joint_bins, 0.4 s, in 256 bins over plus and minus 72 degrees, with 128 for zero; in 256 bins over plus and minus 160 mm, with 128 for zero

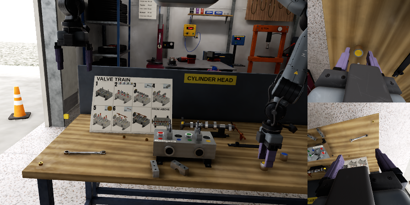R joints -46 114 6 128 -46 -10 135, 294 -397 369, 0 0 -100, 0 -100 0, 94. L joints 43 43 -114 74 -26 -17 28, 290 337 41, 0 0 -100, -100 -1 0, 51. Torso joints 715. Base. Camera 1118 -81 495, -96 -3 -28, -5 100 4

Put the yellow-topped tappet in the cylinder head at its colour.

128 128 128 128 128 128 128 255 127 126 128 124 129 129 127 137 128 128 128 128
